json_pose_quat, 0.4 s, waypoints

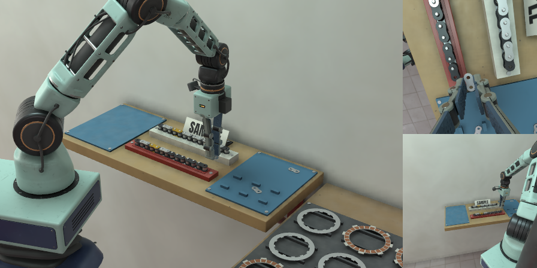R 406 -302 951, 0 -1 -100, 94 -34 0, 16. Base. Camera -1154 -693 1846, 85 23 -47, 26 -97 0
{"arm": {"position": [0.406, -0.302, 0.951], "rotation": [0.004, 0.819, 0.574, -0.003], "gripper": 0.016}, "base": [0.000, 0.000, 0.000]}

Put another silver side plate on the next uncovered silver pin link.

{"arm": {"position": [0.422, -0.206, 0.949], "rotation": [0.000, 0.828, 0.560, 0.000], "gripper": 0.013}}
